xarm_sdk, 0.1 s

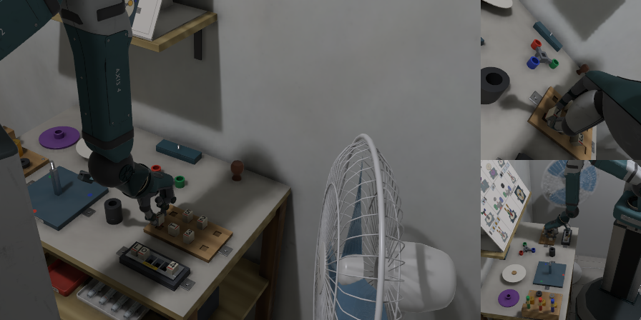R 199 -430 44, -4 -4 -100, 35 -94 2, 6, tips 15 31 124, 16 61 126, 7 43 70. Camera -525 -35 785, 62 -52 -59, -62 -79 4
arm.set_servo_cartesian([198.8, -430.2, 43.9, 178.6, 3.2, 20.4])
arm.set_gripper_position(56)
arm.move_thumb(15.2, 30.9, 124.3)
arm.move_index(16.2, 61.1, 125.7)
arm.move_middle(6.6, 43.4, 70.3)

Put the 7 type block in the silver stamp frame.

arm.set_servo_cartesian([179.9, -420.1, 71.9, 178.2, 4.7, 20.8])
arm.set_gripper_position(0)
arm.move_thumb(16.1, 40.4, 121.6)
arm.move_index(17.2, 52.8, 123.5)
arm.move_middle(6.5, 43.3, 68.7)
